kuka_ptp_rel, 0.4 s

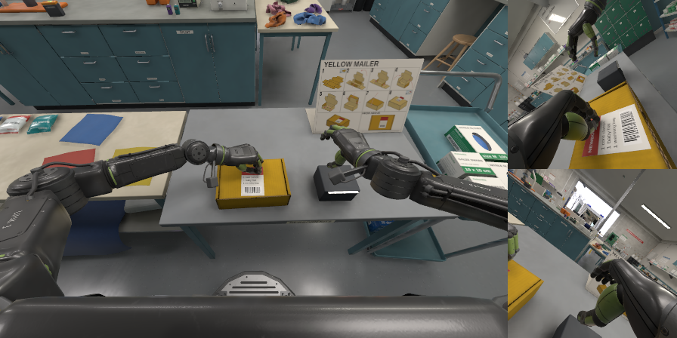R joints 58 72 -79 133 4 -51 82, 474 -224 998, 46 10 -88, 87 13 47, 70, tips 15 5 124, 21 89 125, 4 89 125, -12 90 122, -27 91 108. L joints 61 37 -85 94 99 -24 -39, 473 -9 893, 10 -36 -93, -26 89 -37, 0, tips 15 -47 122, 22 -54 126, 4 -49 124, -12 -51 121, -27 -53 109. Torso joints 471. Base. Head 0 54. Camera 95 -2 1430, 59 0 -81, 0 -100 0

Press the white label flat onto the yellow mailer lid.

R: PTP_REL {A1 -0.14, A2 0.26, A3 0.02, A4 0.05, A5 -0.19, A6 0.23, A7 0.14}
R: GRIP(70.1)
R: SET_little({little_x 0.1, little_y -1.5, little_z 1.1})
L: PTP_REL {A1 -1.42, A2 1.25, A3 0.39, A4 3.24, A5 0.39, A6 -1.17, A7 -2.21}
L: SET_thumb({thumb_x 0.6, thumb_y -3.9, thumb_z -2.0})
L: SET_index({index_x 0.0, index_y 3.8, index_z -1.3})
L: SET_middle({middle_x 0.6, middle_y 2.0, middle_z -0.7})
